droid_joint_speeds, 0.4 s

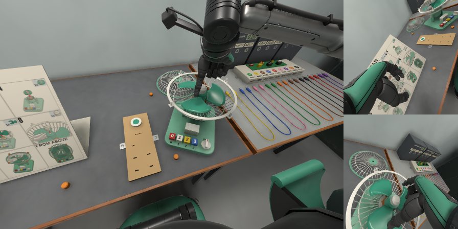R joints 113 62 -86 132 69 -112 109, 434 -235 207, 0 0 -100, 68 -73 0, 72, tips 15 -12 123, 15 106 124, 6 43 75, -10 40 66, -21 39 60. L joints 86 130 -58 131 129 -67 -31, 302 390 245, 0 0 -100, -83 55 0, 39, tips 15 -20 124, 24 -74 125, 6 -74 125, -10 -40 66, -21 -39 59. Torso joints 203. Base. Camera 154 -26 445, 59 -23 -77, -30 -95 5

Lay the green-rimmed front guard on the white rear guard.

[0.02, -0.03, 0.05, -0.23, -0.06, 0.16, -0.42, 0.38, -0.002, 0.020, 0.005, 0.000, -0.036, 0.005, 0.000, 0.000, 0.000, 0.000, 0.000, 0.000, 0.000, 0.000, 0.000, 0.00, 0.00, 0.00, 0.00, 0.00, 0.00, 0.00, 0.60, 0.000, 0.000, 0.000, 0.000, 0.000, 0.000, 0.000, 0.000, 0.000, 0.000, 0.000, 0.000, 0.000, 0.000, 0.000, 0.000, 0.000, 0.000, 0.000]
